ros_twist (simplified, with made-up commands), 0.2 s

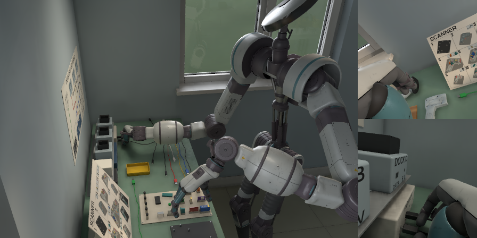R 555 -721 741, 33 -40 -85, -37 -89 28, 4, tips 22 41 133, 27 76 137, 9 56 78. L 604 273 1052, 0 0 -100, -100 0 0, 119, tips 21 14 152, 30 -130 154, 6 -130 154. Base. Camera 1069 1058 1911, -40 -78 -49, -89 46 1

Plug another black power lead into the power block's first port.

right_twist: {linear: {x: -0.002, y: -0.001, z: -0.002}, angular: {x: 0.01, y: 0.00, z: 0.05}}
right_gripper: {position: 0.006}
right_thumb: {thumb_x: 0.000, thumb_y: -0.003, thumb_z: 0.005}
right_index: {index_x: -0.005, index_y: 0.002, index_z: -0.005}
right_middle: {middle_x: 0.000, middle_y: -0.005, middle_z: 0.019}
left_twist: {linear: {x: 0.000, y: 0.000, z: 0.000}, angular: {x: 0.00, y: 0.00, z: 0.00}}
left_gripper: {position: 0.119}
left_thumb: {thumb_x: 0.000, thumb_y: 0.000, thumb_z: 0.000}
left_index: {index_x: 0.000, index_y: 0.000, index_z: 0.000}
left_middle: {middle_x: 0.000, middle_y: 0.000, middle_z: 0.000}
cmd_vel: {linear: {x: -0.001, y: 0.000}, angular: {z: 0.00}}
